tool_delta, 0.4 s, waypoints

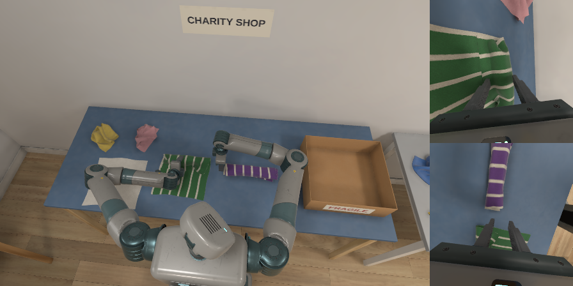R 14 1286 662, 0 100 0, -11 0 -99, 40. L -221 1382 727, 8 67 74, 7 -75 66, 64. Base. Camera 2245, -1 85 53, 100 2 0

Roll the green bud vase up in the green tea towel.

R500500500 L501480484529500500511 B500500500
